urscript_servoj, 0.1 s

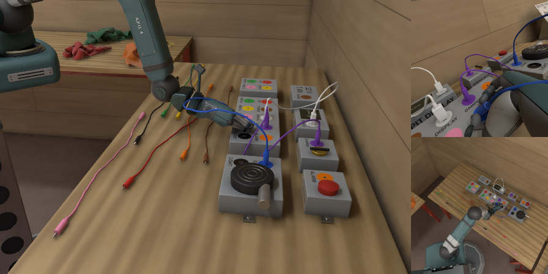R joints 51 56 108 -51 71, 495 -484 51, 85 -16 -50, -18 -98 0, 12, tips 18 28 107, 18 66 108, 6 43 74. Torso joints 681. Base. Camera -131 -1153 481, 52 72 -46, 81 -59 0
servoj([0.8956, 0.9763, 1.8917, -0.8888, 1.2419])
rq_move(223)
set_thumb([0.018, 0.028, 0.107])
set_index([0.018, 0.066, 0.108])
set_middle([0.006, 0.043, 0.074])
set_torso([0.681])
set_base([0.000, 0.000, 0.0000])

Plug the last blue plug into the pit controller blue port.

servoj([0.9021, 0.9658, 1.9126, -0.8993, 1.2393])
rq_move(222)
set_thumb([0.018, 0.028, 0.106])
set_index([0.017, 0.065, 0.108])
set_middle([0.006, 0.044, 0.074])
set_base([0.000, 0.000, -0.0003])
